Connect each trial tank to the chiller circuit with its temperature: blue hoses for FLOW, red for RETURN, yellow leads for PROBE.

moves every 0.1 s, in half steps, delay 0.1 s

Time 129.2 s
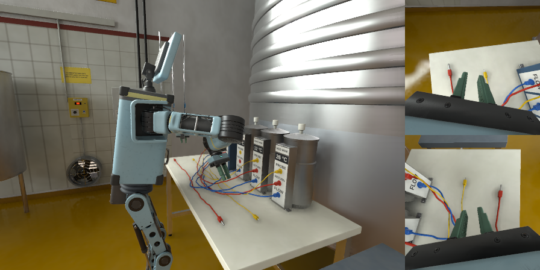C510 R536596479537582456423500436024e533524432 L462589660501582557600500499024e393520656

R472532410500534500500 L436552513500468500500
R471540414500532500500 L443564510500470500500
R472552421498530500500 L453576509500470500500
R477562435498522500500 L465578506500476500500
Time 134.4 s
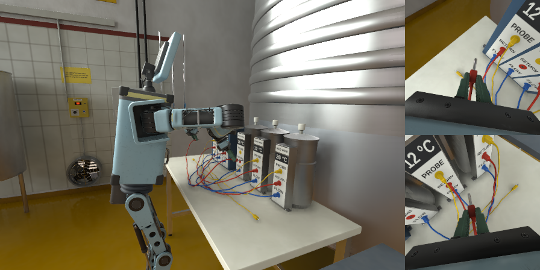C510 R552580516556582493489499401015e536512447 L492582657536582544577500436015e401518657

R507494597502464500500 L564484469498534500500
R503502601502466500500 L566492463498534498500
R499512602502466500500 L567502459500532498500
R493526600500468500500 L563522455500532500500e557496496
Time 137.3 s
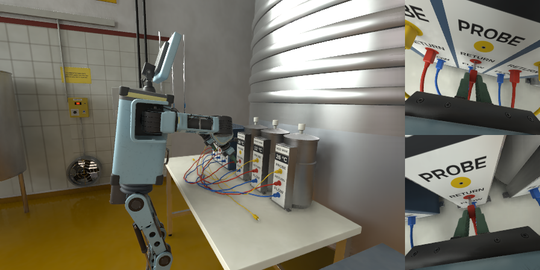C510 R562601570553582520536500407015e530528486 L533602642553582521537500407015e437524651

hold
hold
R510500503 L510500503
R515500506 L515500506
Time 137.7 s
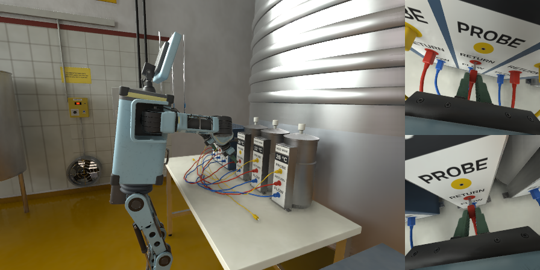C510 R562601570553582520536500407015e530528486 L534602642552583521537500407015e437524651

R519500506 L517500508
R521500508500500498500 L521500508500500498500
R525500509 L523500509
R531502511502500496500 L529500511500500496500
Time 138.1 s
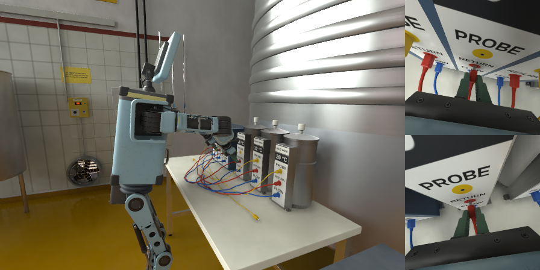C510 R564601571553583520536499407015e529529488 L536602643552583521537500407015e439525650

R533502512 L533500514
R531502511502500496500 L533500512
R533502512 L531500511503500494500
R537502514 L535500514
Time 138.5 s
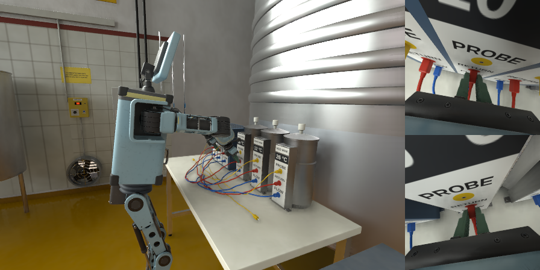C510 R566602572553583520536500407015e529530489 L538602644552583521537500407015e442525649

L535500514
R527502509
hold
hold
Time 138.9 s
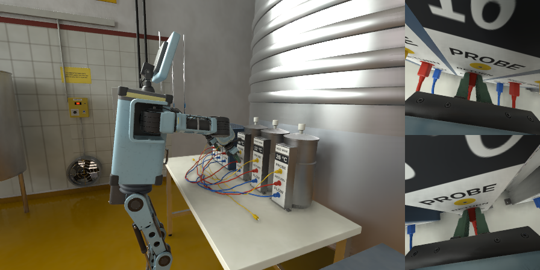C510 R568601572553582520536499407015e528530490 L540602645553582521536500407015e443525648

R519502506 L517500506500500496500
R512500503 L512500503500500498500
R506500503500500498500 L504500500
R500500500500500500500 L500498498498498500500
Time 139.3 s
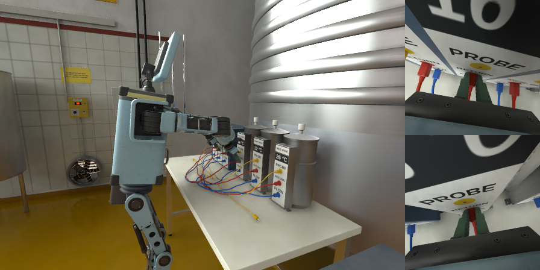C510 R568601572553582520536500407015e529530489 L540602645553582521536500407015e442525649

R498500500 L496498498
R496500498 L494498497
hold
L494498497500500502500
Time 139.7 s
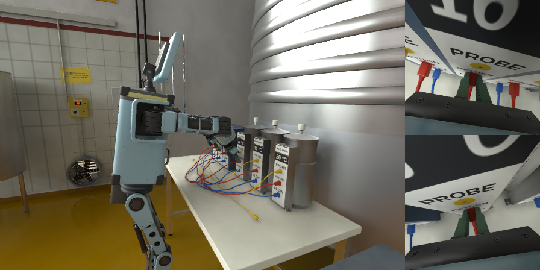C510 R568601572553582521536500407015e529529488 L540602645553582520536500407015e441525649

hold
hold
R494500497500502502510 L494498497500500500510
R494500497500502502509 L494498497500500500509
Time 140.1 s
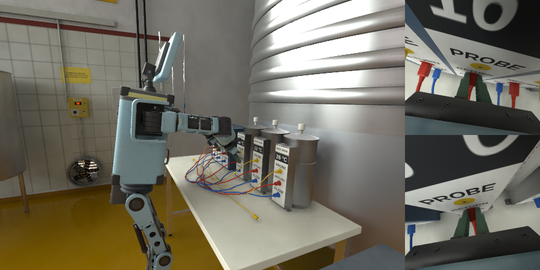C510 R567602572553582520536500407023e529529488 L540602644553582520536500407023e441525649

hold
L500500500
R500498500 L498500500
R489486495 L489486495
